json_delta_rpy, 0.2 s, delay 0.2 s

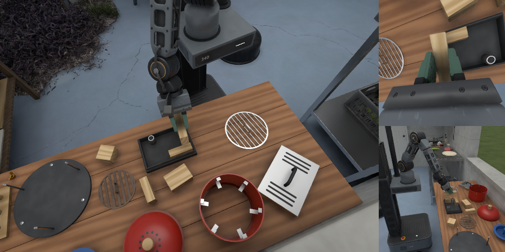R 433 -277 876, 57 -8 -82, -21 -98 -5, 26. Base. Camera 742 -362 1434, -46 17 -87, 44 90 -6

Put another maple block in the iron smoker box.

{"arm": {"position": {"x": 1.0, "y": -46.8, "z": -4.7}, "rotation": {"roll": -0.6, "pitch": 3.6, "yaw": 2.6}, "grip": 0.17}}
